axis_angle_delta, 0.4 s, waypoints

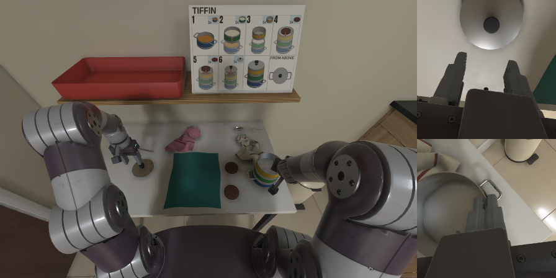R 362 -311 143, 50 -32 -80, -51 -86 2, 5. L 419 343 115, -1 -1 -100, 0 -100 1, 50. Base. Head 0 48. Camera 20 0 709, 67 0 -74, 0 -100 0

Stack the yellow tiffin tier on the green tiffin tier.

right position: 0.0 0.0 0.0; rotation: 0.59 -0.81 0.08 0.1; gripper: 2.4
left position: 0.0 0.0 0.0; rotation: 0.05 -0.06 -1.00 0.6
base: 0.0 0.0 0.0
